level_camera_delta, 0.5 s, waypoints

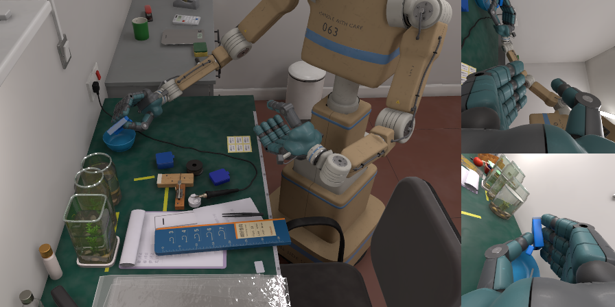R -389 947 1307, -55 -5 -83, -56 -72 42, 12, tips 0 -21 178, 43 16 183, 14 16 183, -14 16 183, -43 16 183. L 130 794 1109, -63 -15 76, 7 -99 -13, 56, tips 0 42 181, 43 -39 183, 14 -39 183, -14 -39 183, -43 -39 183. Camera 1075, 0 65 76, 100 0 0

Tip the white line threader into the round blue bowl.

R490494508476499466488t500515495i500491496m500489496r500489496l500491496 L500500500500500500501t500500500i500500500r500499500
